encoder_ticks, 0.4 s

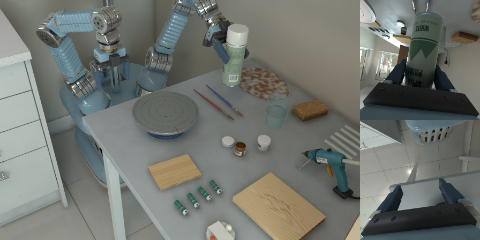R joints -5 9 22 71 -23 109 22, 424 -203 839, 0 0 -100, 0 100 0, 94. L joints -19 14 8 71 -46 41 27, 654 142 946, 91 -10 -40, 11 99 0, 68. Torso joints 171. Camera 1430 -622 1559, -63 44 -64, 55 83 3
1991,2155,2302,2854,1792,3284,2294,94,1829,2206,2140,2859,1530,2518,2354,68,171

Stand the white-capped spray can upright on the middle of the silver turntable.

1991,2155,2302,2855,1792,3284,2294,94,1762,2273,2177,2810,1530,2530,2346,59,171
